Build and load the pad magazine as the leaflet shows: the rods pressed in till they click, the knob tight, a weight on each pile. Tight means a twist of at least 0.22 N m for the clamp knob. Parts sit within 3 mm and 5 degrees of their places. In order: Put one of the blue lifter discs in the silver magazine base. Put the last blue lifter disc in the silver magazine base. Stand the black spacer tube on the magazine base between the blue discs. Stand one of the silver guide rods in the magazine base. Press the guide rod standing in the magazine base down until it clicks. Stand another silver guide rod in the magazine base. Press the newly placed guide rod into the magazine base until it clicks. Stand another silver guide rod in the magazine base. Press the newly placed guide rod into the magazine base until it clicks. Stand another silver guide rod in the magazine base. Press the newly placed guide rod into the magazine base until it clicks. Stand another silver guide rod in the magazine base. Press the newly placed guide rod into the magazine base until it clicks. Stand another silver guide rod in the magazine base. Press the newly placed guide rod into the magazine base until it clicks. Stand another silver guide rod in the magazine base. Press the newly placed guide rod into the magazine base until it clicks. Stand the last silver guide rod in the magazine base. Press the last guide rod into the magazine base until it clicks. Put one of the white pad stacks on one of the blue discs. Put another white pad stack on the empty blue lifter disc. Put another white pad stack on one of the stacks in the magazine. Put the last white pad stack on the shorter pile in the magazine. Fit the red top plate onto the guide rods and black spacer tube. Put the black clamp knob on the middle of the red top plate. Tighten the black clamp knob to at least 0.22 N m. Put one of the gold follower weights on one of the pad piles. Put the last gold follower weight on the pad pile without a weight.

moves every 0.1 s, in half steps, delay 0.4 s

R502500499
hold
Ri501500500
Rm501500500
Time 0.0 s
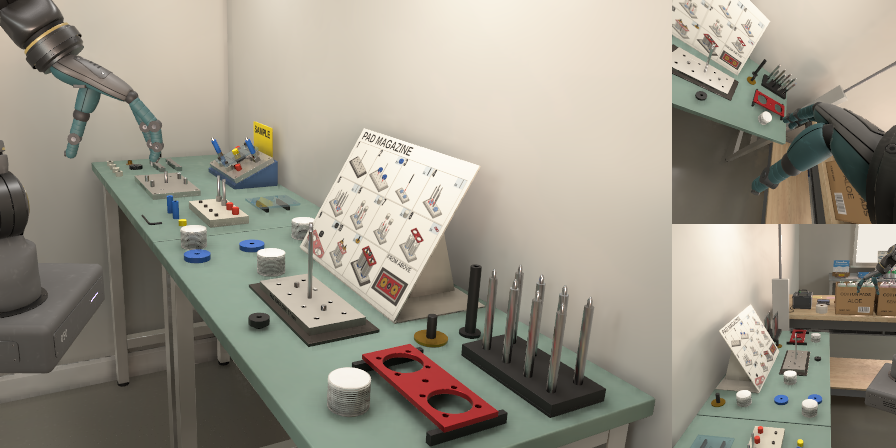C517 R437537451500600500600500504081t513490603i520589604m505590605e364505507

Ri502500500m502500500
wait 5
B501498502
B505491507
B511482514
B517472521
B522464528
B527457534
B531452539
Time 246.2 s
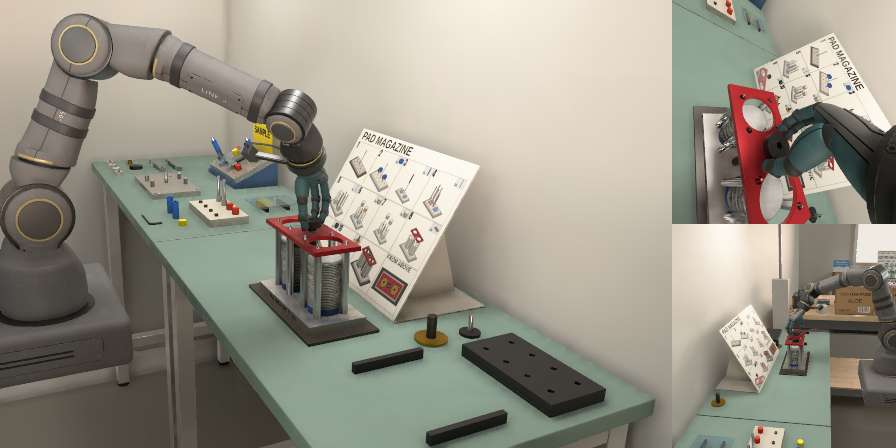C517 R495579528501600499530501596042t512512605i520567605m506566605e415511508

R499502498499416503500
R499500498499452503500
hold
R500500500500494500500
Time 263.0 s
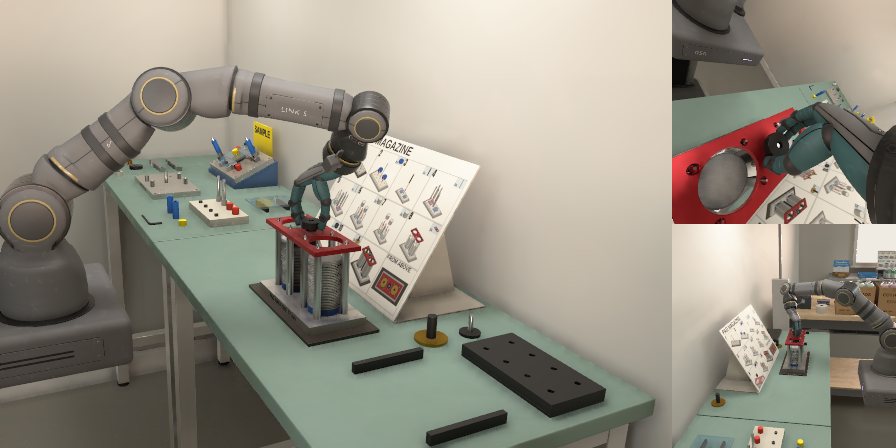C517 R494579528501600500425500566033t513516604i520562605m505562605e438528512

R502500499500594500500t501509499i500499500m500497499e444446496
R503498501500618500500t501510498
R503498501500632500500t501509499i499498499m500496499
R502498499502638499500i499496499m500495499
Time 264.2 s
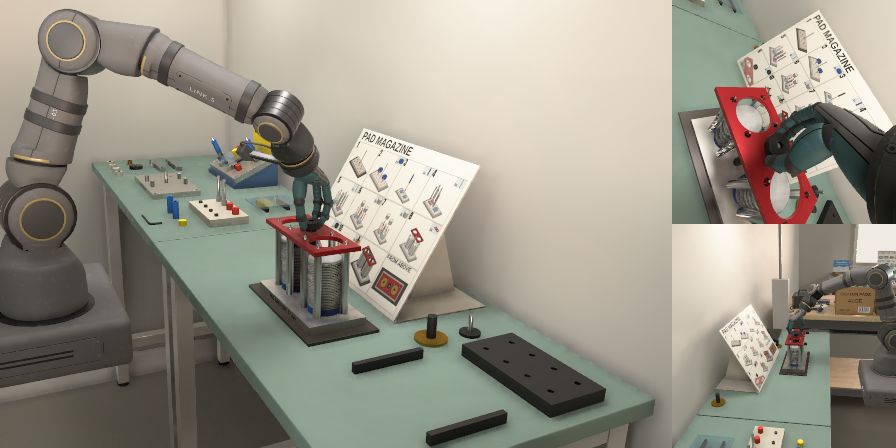C517 R494580528500600499564501577028t512518604i520559605m505559605e408508507

R504498500501590497500
R504498498499592498500
R505498497499602498500t500509498
R505498497499618498500t500508499i499496499m500495498
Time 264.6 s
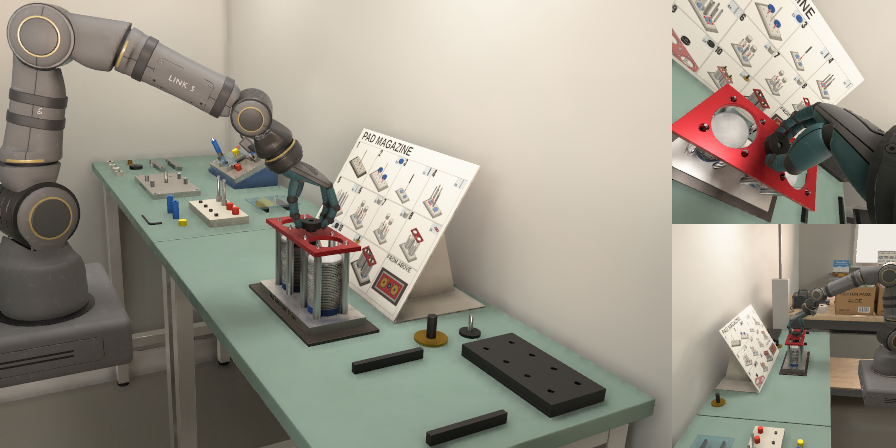C517 R494580527499600500596501528028t513519604i520560605m505560605e399506503

R504498495499632498500t501509498i499495499m500494498
R503498496499640498500t501508499i500497500m500496499e552532597
R501498497499640498500t501510498
R501498497499642498500t501511498i500497499
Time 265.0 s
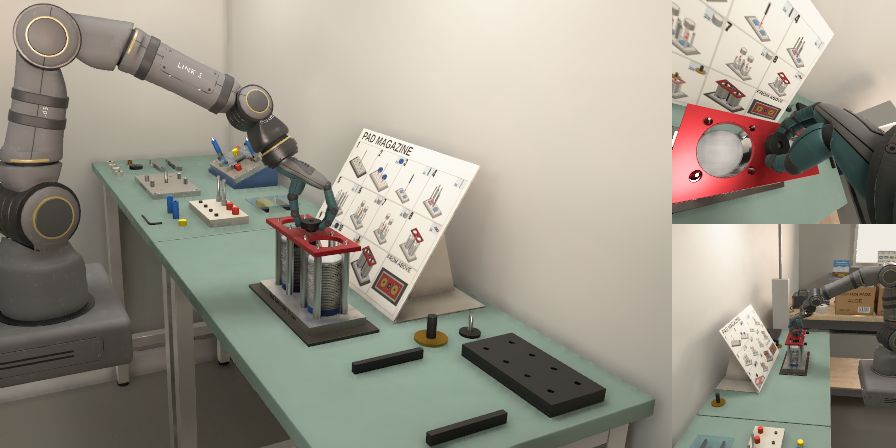C517 R494580527499600500597501476028t513518604i520559605m506559605e399506505

R501500497499640498500t501513498i499496499m499496499
R499500498500642500500
R499500498500632500500i499497499
R499500498501618502500
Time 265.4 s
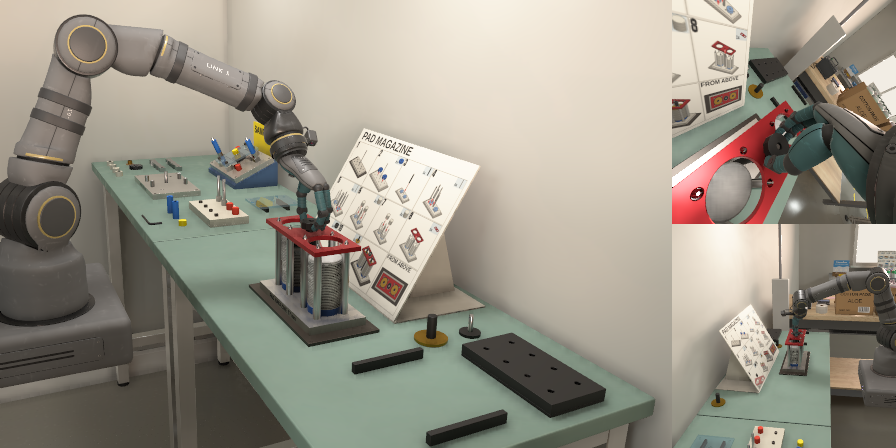C517 R495580527500600501552500415029t512517604i520558605m506558605e407510518

R499500498501588502500m500495498
hold
hold
hold
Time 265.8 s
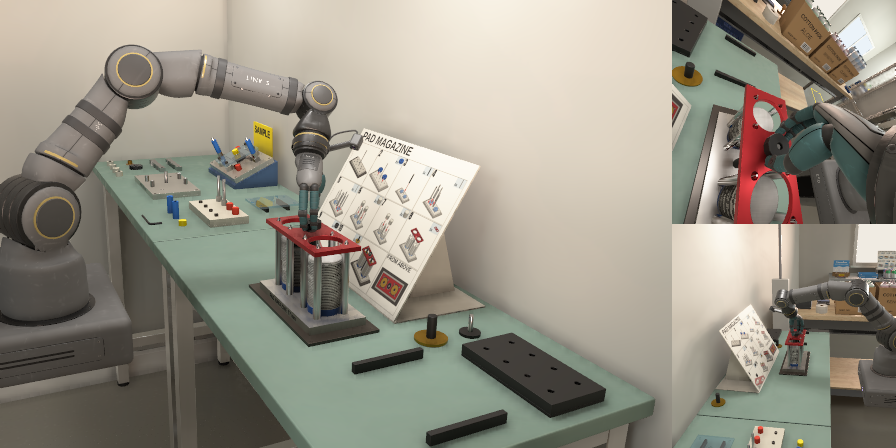C517 R494580527501600500477500403028t512518605i520558605m505559605e421522531

Rt502511498m500496499
Rm500495498
Rt501509498m500496499
Rt500503500i500499500m500499500
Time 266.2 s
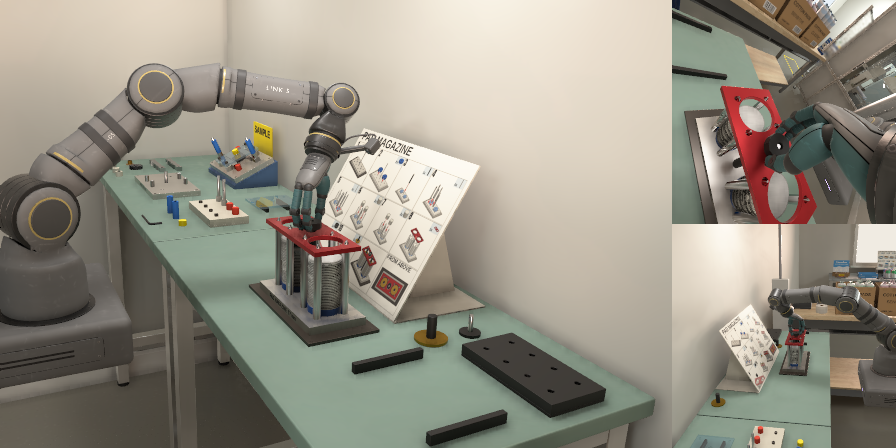C517 R494580527500600499450500414028t512518605i520559605m505559605e429529532

R501498497502496499500t500499500i500501500m500501500
Rt500499500i500502500m500502500
R500500500500488500500t500499500i500502500m500502500
R502500499500466500500t500498500i500503500m500503500
R502500499500438500500t500495500i500506500m500506500
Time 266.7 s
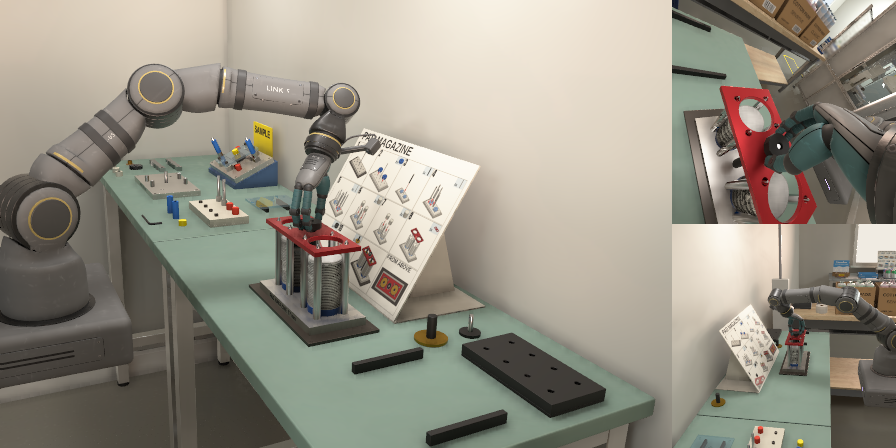C517 R494580527500600500450500414029t512517605i520559605m505559605e429529532

R501498497500406500500
R499498498500382500500t501498500
R500498500500366500500
R501500502498360501500
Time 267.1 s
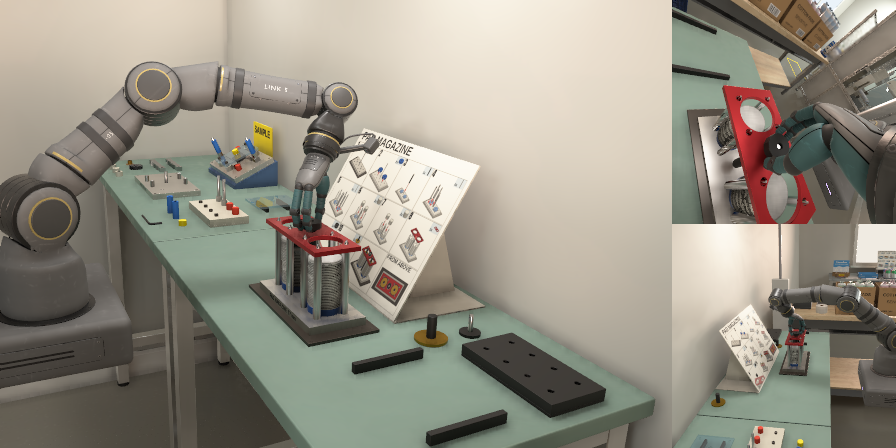C517 R494580527501600500456500410033t512515605i520561605m505561605e428528532

R501500502498358501500
R501500502499358498500
R501500502500358500500
R501500502502360499500
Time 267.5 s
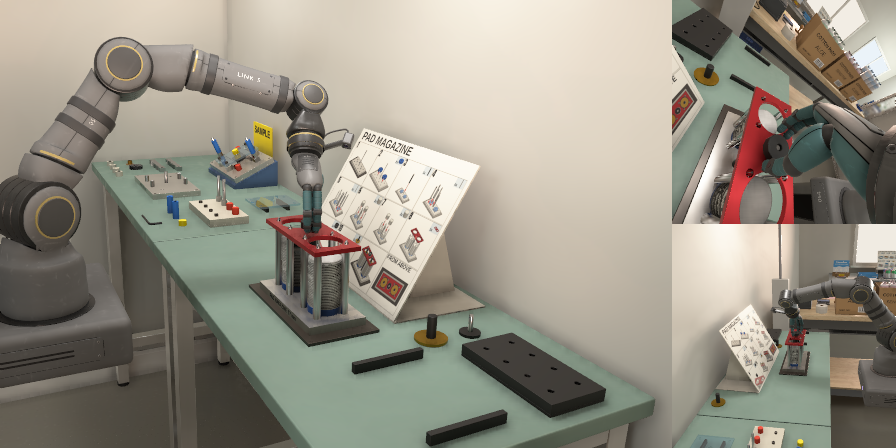C517 R495579527500600500513500401042t512511605i520566605m505566605e415517528

R501500502500374500500
R500498500502390499500
R502498499501404497500
R503496496502410499500
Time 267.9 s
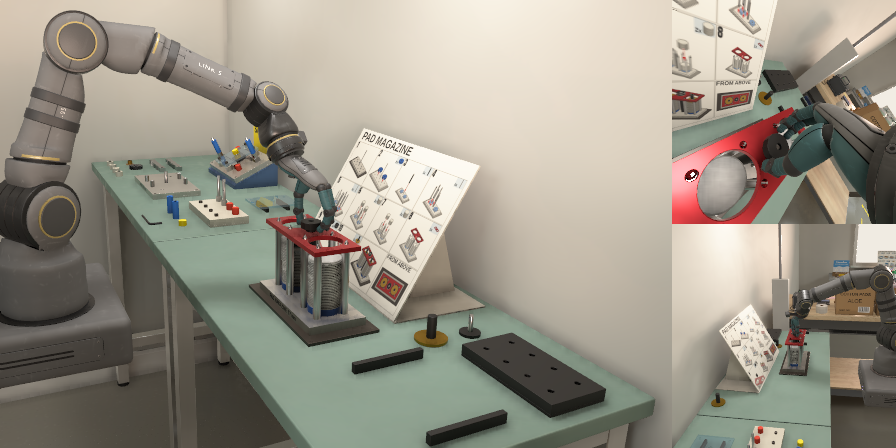C517 R495580527500600500580500440042t513512605i520566605m505566605e403508513

R504498495502412499500
R504496498502412499500
R504498500502402499500
R504496503501386497500
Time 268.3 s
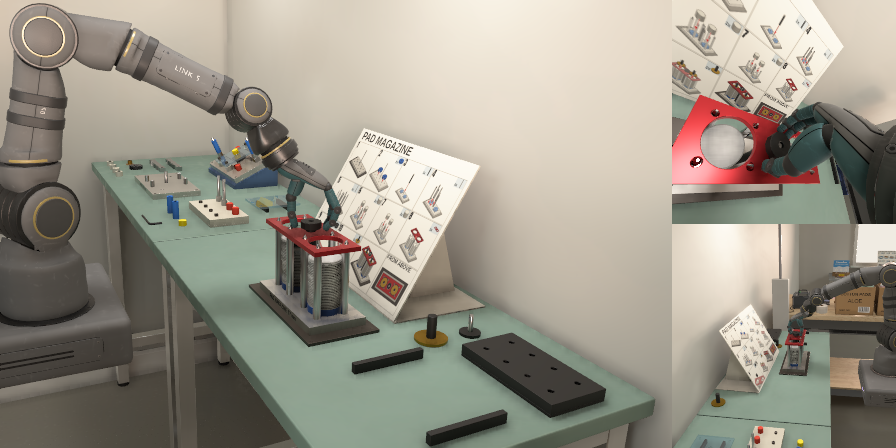C517 R494580528499600500600501503042t513512605i520566605m505566605e398506503

R504496503502372499500
R504496503504362498500
R501498502503358501500
R500500500503356501500
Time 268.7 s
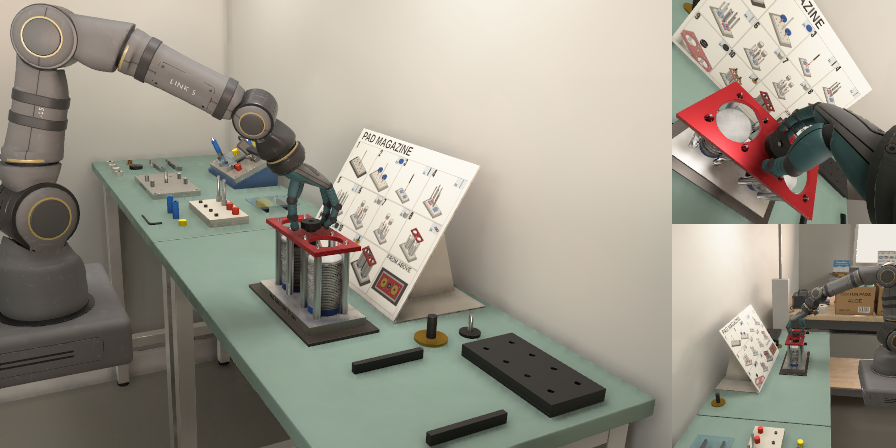C517 R494580527499600499586501551042t513512605i520566605m505566605e401506504

R499502498501358502500e614570522
R499502498501358502500
R499504498501368502500
R497502499499384503500
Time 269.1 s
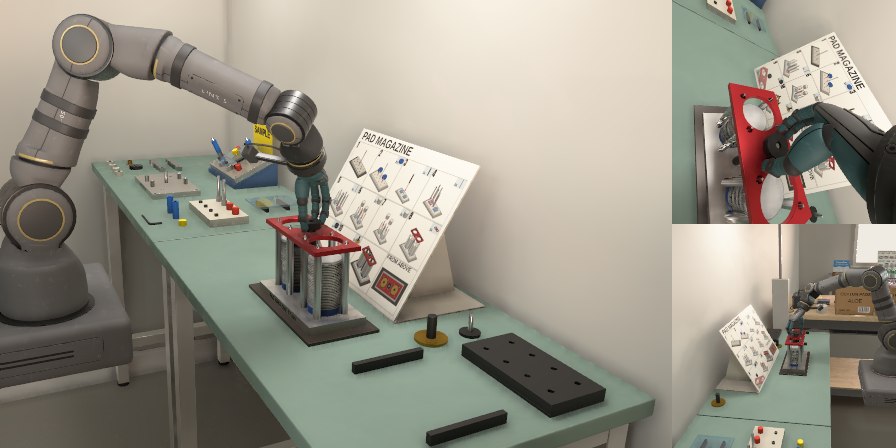C517 R495579528501600499530501596042t513512605i520566605m505566605e415511509

R498502496499416503500
R499500498499452503500
R499500498
R499500498500494500500
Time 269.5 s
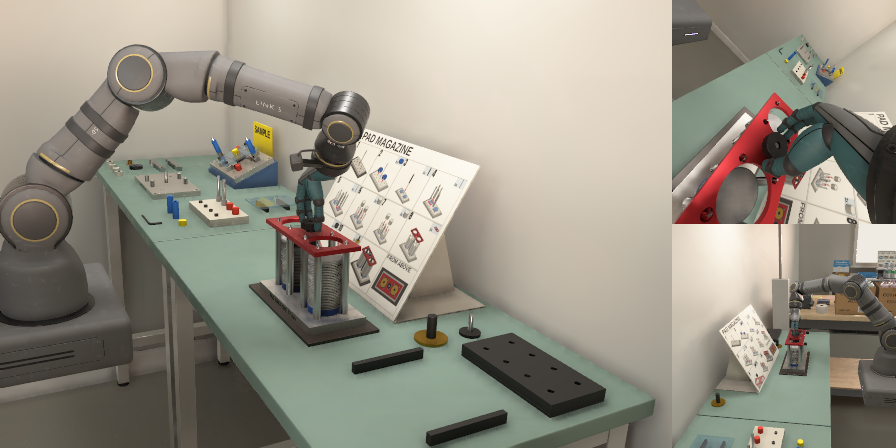C517 R495579528502600500452501588042t513512605i520566605m505566605e432522512

hold
hold
hold
R500498500500502500500t500505500i500497501m500496500
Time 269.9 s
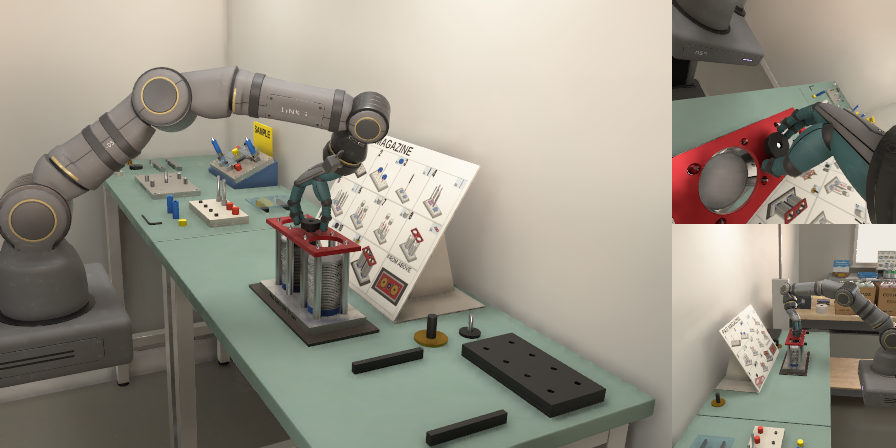C517 R494580527500600500424500565042t513512605i520566605m505566605e438529513

R501498502500504500500t500507500i500495501m500495500
R501498502500506500500i500495500m500495500
R501500502500508500500t500506500i500494500m500495500
R500500500500508500500t500500499i500493500m500495500
R500500500500512500500i500499500m500495500
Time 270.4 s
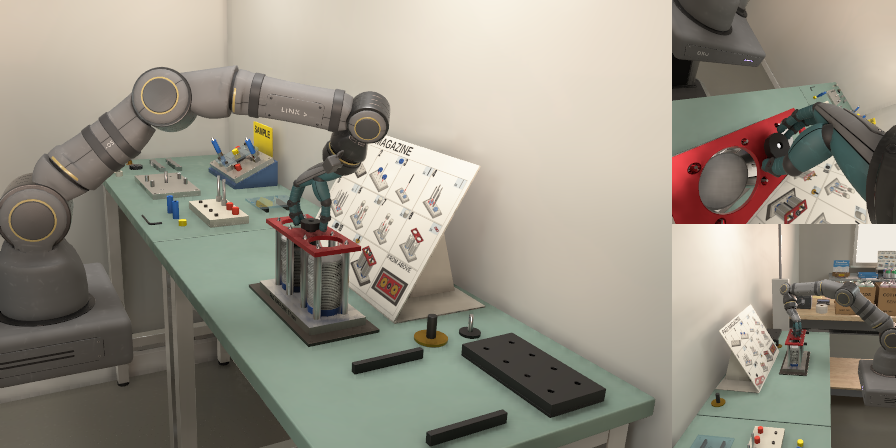C517 R494580527501600500424500564039t513513605i520565605m505565605e438528513

R502500499500534500500t500505499i500498499m500499499
R502500499500562500500t501511499i499498499m500498499
R502500499500594500500t501511499i499497499e444446496
R500498500500618500500i499496499m500497499
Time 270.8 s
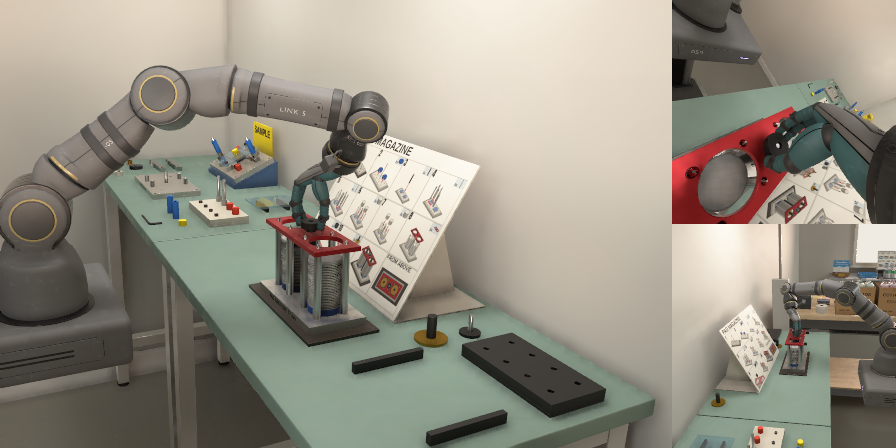C517 R494579528501600500426500568031t513516605i520560606m505560606e438528513

R500498500500632500500m500496499
R500498500502638499500t503510498i499495499
R500498500502640499500t503512498m500496499
R500498500502640499500t503512497i499495499
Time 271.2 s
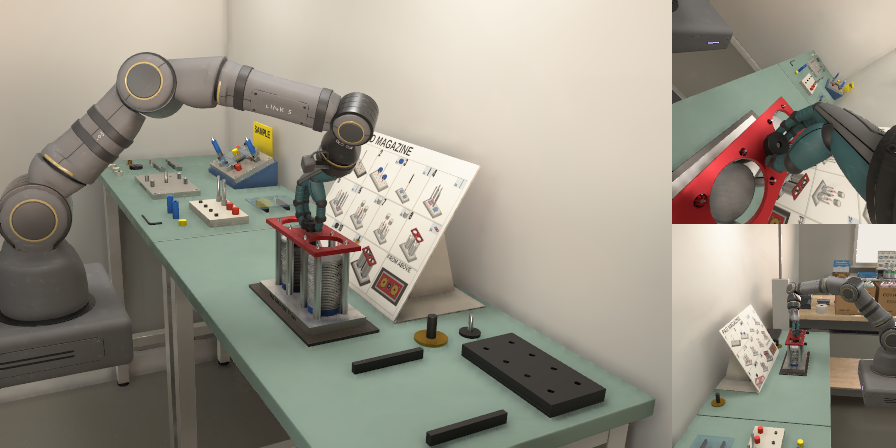C517 R495580528501600500455501589028t512519605i520560605m505560605e433523512

R500500500502636499500
R500500500502630499500
R500500500502616499500
R501498502501604497500
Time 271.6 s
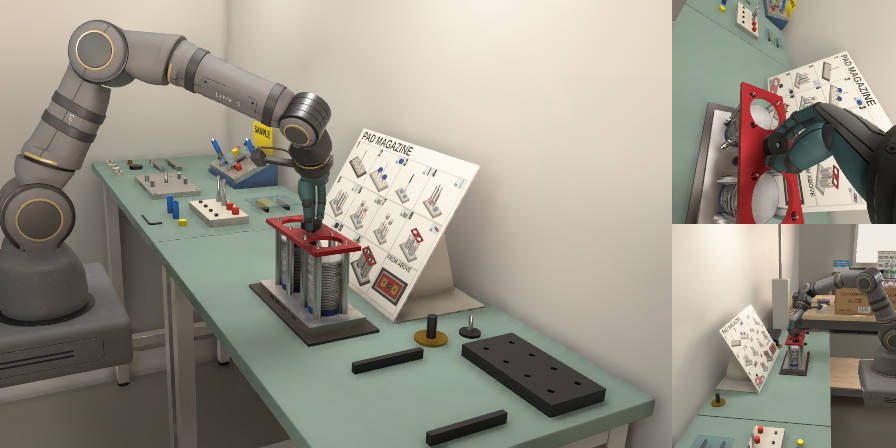C517 R495580527500600499530501595028t512518605i520559605m505559605e417512510

R502498504501592497500
R504498503499588498500t503510498i499493499m500494498
R504498503499590498500
R504498503499592498500
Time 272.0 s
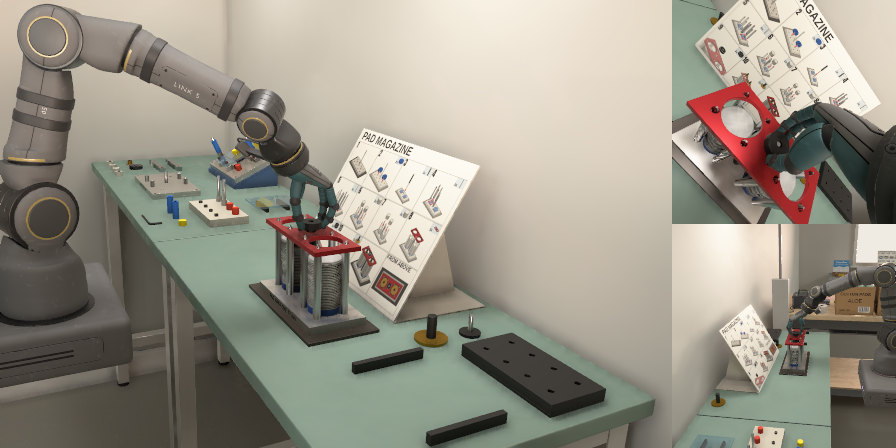C517 R494580527499600500586501551028t512520604i520560605m505560605e402506505

R505498502498602496500
R504498500498616496500
R504498500496630497500
R504498500497638499500e552534604
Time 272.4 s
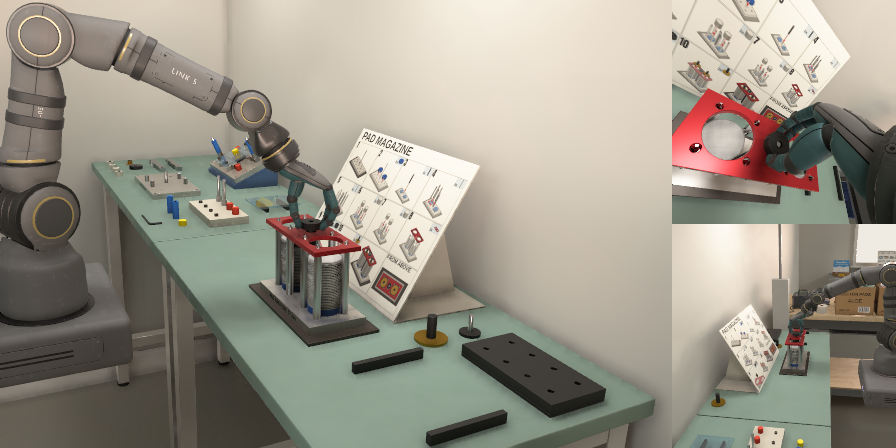C517 R494580527499600501600501503028t512519604i520560605m505559605e398505503

R504498500497640499500
R503498501497642499500t504512498i500496499m500497499
R503498501497642499500
R503498501497642499500
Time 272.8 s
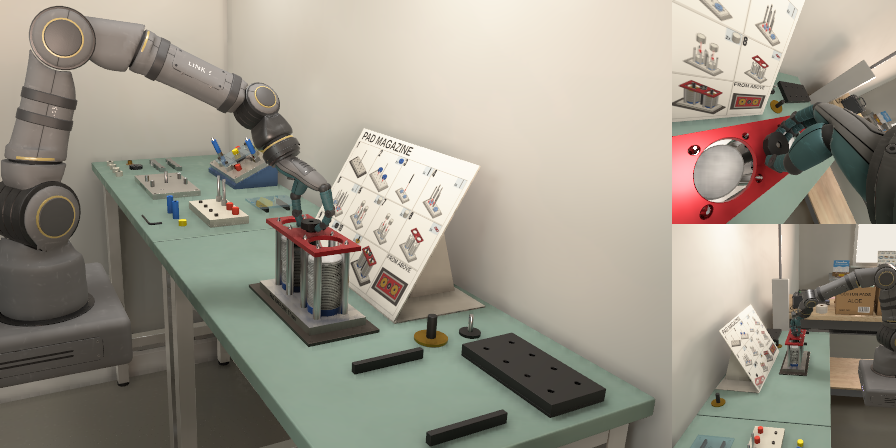C517 R494580527500600501581501442028t512518604i520559605m505558605e402507510

R503498501498632501500
R502498499498616501500
R502498499499588503500
R504498498501552502500t506512498i499495499
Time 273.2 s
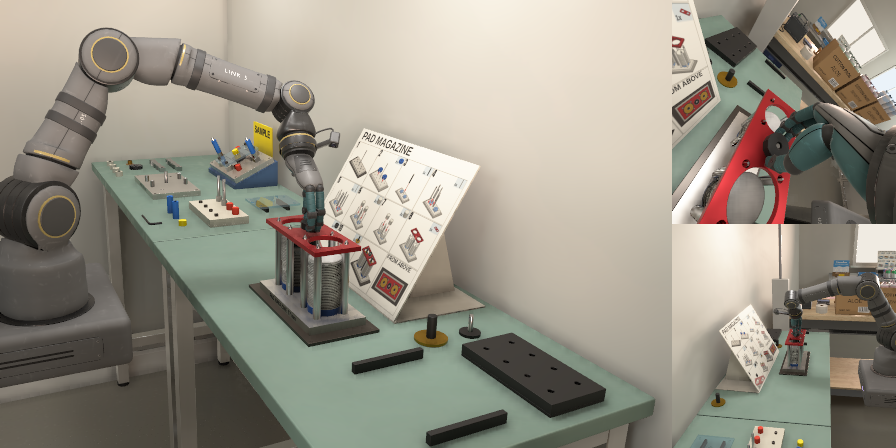C517 R494580527501600501515501401028t511518605i520558605m505558605e412515527

hold
R503498496
hold
R503498496498500501500
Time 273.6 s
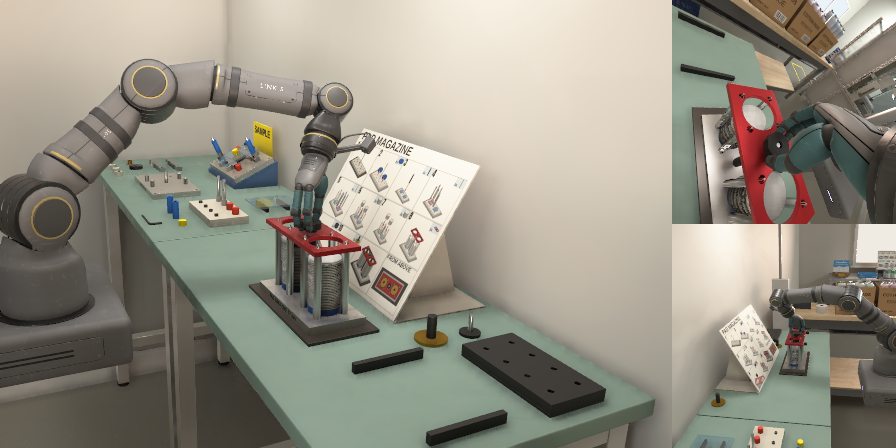C517 R494580528501600500454500411028t511519604i520559605m505559605e426528533

Rt504509498i499495499m500496499
R503498496498498501500t501503500i500498500m500499500
R503498496500496500500t500499500i500501500m500501500
R503498496500494500500t500499500i500502500m500502500
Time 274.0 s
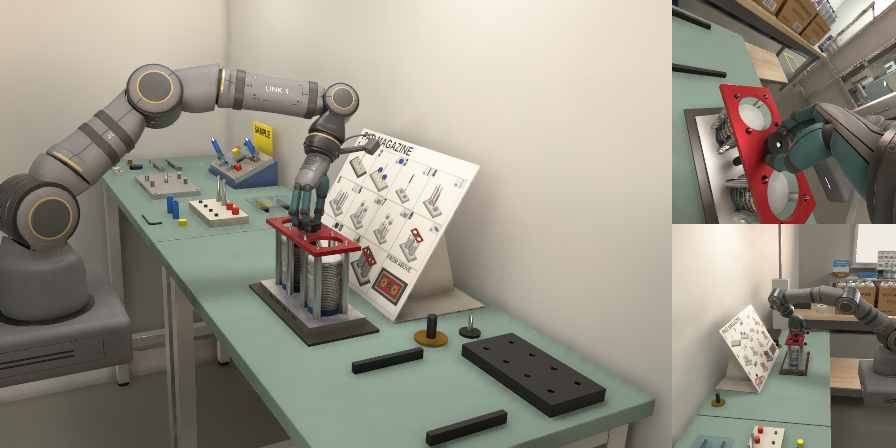C517 R494580528501600500449501414028t512519605i520560605m505559605e429530533

R503500496500488500500t501498500i500502500m500502500
R504500498498466501500t501498500i500503500m500503500
R502500499500438500500t501495500i500506500m500506500
R500498500500404500500t501495500i500505500
R500498500500380500500t500497500m500503500
